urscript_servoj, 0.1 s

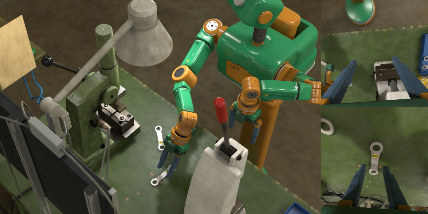R joints 71 -6 -63 52 35 -83 53, 527 -5 937, 45 -3 -89, 6 100 0, 37. L joints 146 38 -120 94 132 -96 47, 335 167 1133, 0 0 -100, 0 100 0, 80. Torso joints 823. Camera 1261 683 2582, -44 -43 -79, -69 73 -1
servoj([1.2416, -0.0984, -1.1004, 0.9058, 0.6141, -1.4483, 0.9330]) # right
rq_move(137) # right
servoj([2.5396, 0.6582, -2.0971, 1.6485, 2.2968, -1.6715, 0.8251]) # left
rq_move(0) # left
set_torso([0.823])

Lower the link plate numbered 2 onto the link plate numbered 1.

servoj([1.2249, -0.1388, -1.1083, 0.7755, 0.5964, -1.3440, 0.8961]) # right
servoj([2.5409, 0.6594, -2.0967, 1.6508, 2.2979, -1.6717, 0.8264]) # left
